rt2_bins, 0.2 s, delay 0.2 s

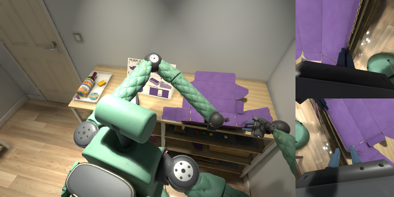R 584 -535 952, 38 54 -75, 91 -7 41, 31. L 565 -320 892, 46 11 -88, -86 -20 -47, 3. Base. Camera -185 -260 1902, 60 32 -74, 40 -91 -7

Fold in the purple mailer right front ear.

0 131 140 116 117 122 143 174 128 128 128 128 128 128 255 128 128 128
